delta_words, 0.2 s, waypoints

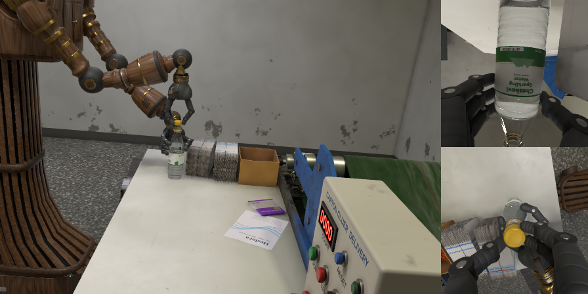R -127 425 1547, 0 100 -1, -97 0 23, 23, tips 0 -20 145, 23 17 147, 0 21 147, -23 78 145. L -133 536 1539, 17 23 -96, 98 0 17, 53, tips 0 40 144, 23 -33 146, 0 -31 147, -23 -25 146. Camera 662, 3 32 95, 100 -8 0

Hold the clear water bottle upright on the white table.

R left 1 down 7 tipaway 0 close 15t500508497i500494498m500491497r500500500 L right 0 close 15t500474494i500514498m500515497r500515496
